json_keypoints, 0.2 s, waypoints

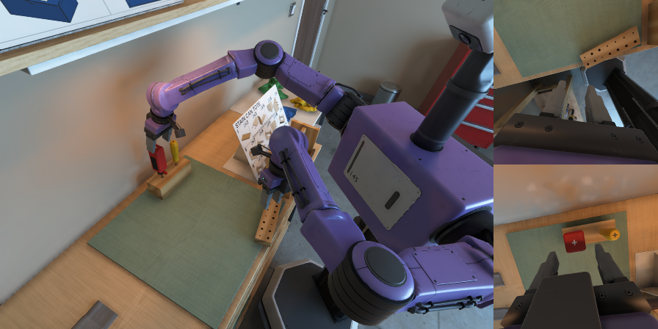R 631 -446 268, 19 -19 -96, -72 -70 0, 66. L 342 -108 278, 7 3 -100, -95 -30 -8, 36. Base. Camera 600 297 874, -28 -66 -70, -95 30 9
{"right": {"points": [608.5, -423.2, 383.8, 662.0, -416.1, 268.3, 600.2, -476.1, 268.1]}, "left": {"points": [333.7, -112.3, 397.9, 315.7, -116.8, 276.1, 369.0, -100.2, 280.5]}, "base": [0.0, 0.0, 0.000]}

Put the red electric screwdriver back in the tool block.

{"right": {"points": [581.8, -395.3, 418.0, 635.0, -387.9, 302.4, 573.1, -447.8, 302.2]}, "left": {"points": [333.8, -112.3, 398.0, 315.9, -116.8, 276.2, 369.1, -100.3, 280.6]}}
